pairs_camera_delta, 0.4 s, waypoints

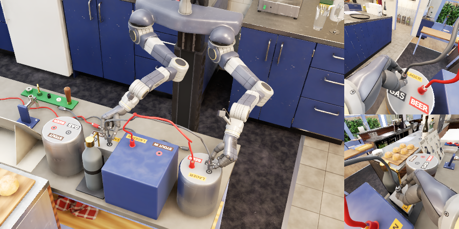R -264 93 1760, -5 100 -5, -100 -5 -3, 4, tips 16 33 124, 16 60 125, 7 45 62, -10 43 56, -22 41 51. L 153 196 1629, -69 67 27, -34 -64 69, 5, tips 15 -31 124, 16 -58 125, 7 -45 62, -10 -43 56, -22 -42 51. Base. Camera 1488, 3 -74 -67

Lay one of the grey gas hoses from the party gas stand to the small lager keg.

R: position x=-1 y=+6 z=+6 rotation rx=+0.0 ry=+0.0 rz=+0.0 grip=-4 thumb thumb_x=+5 thumb_y=+31 thumb_z=-14 index index_x=+6 index_y=-33 index_z=-17 middle middle_x=+0 middle_y=+0 middle_z=+0 ring ring_x=+0 ring_y=+0 ring_z=+0 little little_x=+0 little_y=+0 little_z=+0 | L: position x=+0 y=+5 z=+5 grip=-5 thumb thumb_x=+4 thumb_y=-33 thumb_z=-15 index index_x=+6 index_y=+31 index_z=-17 middle middle_x=+0 middle_y=+0 middle_z=+0 ring ring_x=+0 ring_y=+0 ring_z=+0 little little_x=+0 little_y=+0 little_z=+0 | base forward=+0 left=+0 turn_left=+0.0
